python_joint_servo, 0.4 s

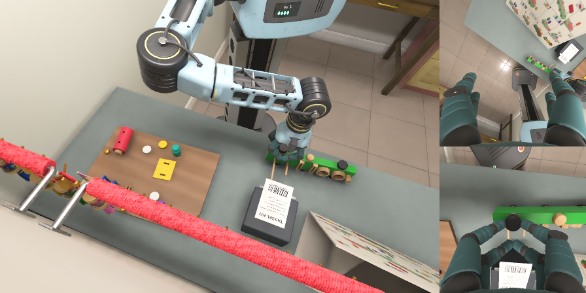R joints 84 37 -98 110 80 -81 13, 417 -100 872, 1 -2 -100, 48 88 -1, 21, tips 18 -18 131, 19 20 131, -19 6 127, -19 -6 127. L joints 140 12 -138 42 -35 108 -73, 539 207 1261, 0 0 -100, 0 -100 0, 112, tips 19 66 131, 19 -66 131, -19 -66 131, -19 66 131. Torso joints 687. Base. Camera 694 -369 1463, -49 14 -86, 23 97 3
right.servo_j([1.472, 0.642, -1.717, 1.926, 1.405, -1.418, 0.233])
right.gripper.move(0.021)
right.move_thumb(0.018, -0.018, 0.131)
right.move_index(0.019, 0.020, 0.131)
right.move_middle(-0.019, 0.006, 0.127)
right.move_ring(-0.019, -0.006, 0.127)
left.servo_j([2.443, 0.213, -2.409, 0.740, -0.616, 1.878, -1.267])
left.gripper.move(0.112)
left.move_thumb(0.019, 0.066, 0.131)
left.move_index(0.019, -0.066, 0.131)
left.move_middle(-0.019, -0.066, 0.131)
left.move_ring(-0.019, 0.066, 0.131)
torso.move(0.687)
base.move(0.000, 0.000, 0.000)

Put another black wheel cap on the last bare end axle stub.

right.servo_j([1.447, 0.638, -1.733, 1.914, 1.375, -1.395, 0.233])
right.gripper.move(0.006)
right.move_thumb(0.018, -0.005, 0.125)
right.move_index(0.019, -0.001, 0.123)
right.move_middle(-0.019, -0.001, 0.123)
right.move_ring(-0.019, 0.002, 0.123)
